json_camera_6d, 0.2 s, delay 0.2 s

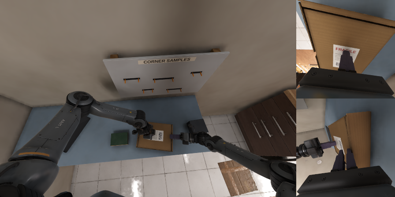R 174 283 781, -88 11 46, 46 45 77, 11. L 25 268 792, 25 46 85, 11 -89 45, 0. Base. Head 15 63. Camera 915, 0 -45 -89
{"right": {"position": [0.174, 0.283, 0.781], "rotation": [0.119, -0.887, 0.447, 0.455, 0.448, 0.769], "gripper": 0.011}, "left": {"position": [0.025, 0.268, 0.792], "rotation": [-0.961, 0.015, 0.276, 0.115, -0.886, 0.449], "gripper": 0.000}, "base": [0.000, 0.000, 0.000], "head": [0.266, 1.101]}

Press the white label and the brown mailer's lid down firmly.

{"right": {"position": [0.175, 0.279, 0.773], "rotation": [0.123, -0.885, 0.449, 0.466, 0.451, 0.761], "gripper": 0.013}, "left": {"position": [0.022, 0.263, 0.783], "rotation": [-0.964, 0.011, 0.265, 0.113, -0.886, 0.450], "gripper": 0.000}, "base": [0.000, 0.000, 0.000], "head": [0.268, 1.101]}
